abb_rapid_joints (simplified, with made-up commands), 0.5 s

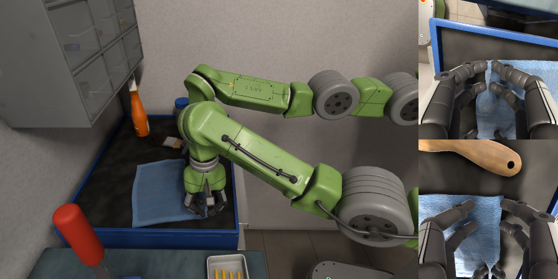R joints -10 56 25 20 138 121 -50, 708 -84 21, 7 1 -100, -94 -33 -7, 35, tips 18 -26 146, 18 25 146, -18 25 146, -18 -25 146. L joints -12 43 29 39 123 144 -25, 654 72 15, 0 0 -100, 94 34 0, 1, tips 19 10 145, 18 -8 144, -18 -8 144, -18 9 144. Torso joints 636. Camera 561 414 502, 18 -77 -61, -98 -22 -1
T_ROB_R: MoveAbsJ [-10.4,56.2,25.1,20.4,138.5,120.6,-49.8], v10, fine, tool0;
T_ROB_R: g_MoveTo 34.8;
T_ROB_R: Set_thumb [18.4,-25.8,146.4];
T_ROB_R: Set_index [18.4,25.0,146.2];
T_ROB_R: Set_middle [-18.4,25.0,146.2];
T_ROB_R: Set_ring [-18.4,-25.2,146.2];
T_ROB_L: MoveAbsJ [-12.4,43.2,28.9,39.3,122.9,144.2,-25.0], v10, fine, tool0;
T_ROB_L: g_MoveTo 1.2;
T_ROB_L: Set_thumb [18.6,9.6,144.7];
T_ROB_L: Set_index [18.4,-7.6,143.7];
T_ROB_L: Set_middle [-18.4,-8.4,144.3];
T_ROB_L: Set_ring [-18.4,9.0,144.3];
Set_torso [635.9];

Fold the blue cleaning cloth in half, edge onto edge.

T_ROB_R: MoveAbsJ [-10.4,55.6,24.8,20.9,138.9,120.0,-49.5], v10, fine, tool0;
T_ROB_R: Set_thumb [18.4,-26.3,146.6];
T_ROB_R: Set_index [18.4,25.3,146.0];
T_ROB_R: Set_middle [-18.4,25.3,146.0];
T_ROB_R: Set_ring [-18.4,-25.6,146.0];
T_ROB_L: MoveAbsJ [-12.4,43.2,28.7,39.3,123.1,144.0,-24.9], v10, fine, tool0;
T_ROB_L: g_MoveTo 0.0;
T_ROB_L: Set_thumb [18.4,-2.8,138.3];
T_ROB_L: Set_index [18.4,9.8,135.2];
T_ROB_L: Set_middle [-18.4,10.3,134.9];
T_ROB_L: Set_ring [-18.4,-9.1,134.9];
